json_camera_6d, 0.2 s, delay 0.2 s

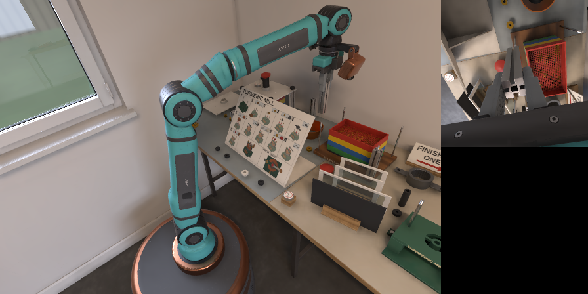R 390 -227 902, 15 78 61, 80 -46 39, 24. Base. Camera 754, -15 -78 -60
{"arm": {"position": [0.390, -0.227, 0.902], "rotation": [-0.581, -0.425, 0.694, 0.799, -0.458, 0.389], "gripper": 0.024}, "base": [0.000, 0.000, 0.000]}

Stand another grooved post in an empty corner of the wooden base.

{"arm": {"position": [0.399, -0.202, 0.918], "rotation": [-0.580, -0.423, 0.696, 0.799, -0.459, 0.387], "gripper": 0.018}, "base": [0.000, 0.000, 0.000]}
